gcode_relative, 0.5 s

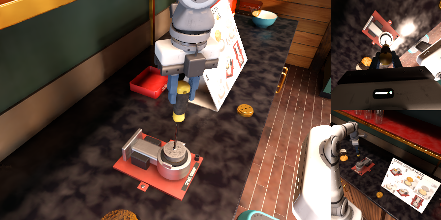R 480 245 1185, 5 -2 -100, -68 -73 -2, 31. Base. Camera 319 640 1506, 34 -68 -65, -88 -47 2

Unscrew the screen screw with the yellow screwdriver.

G91 G1 X0.6 Y-2.2 Z3.1 A-1.1 B0.8 C54.4 S0.3
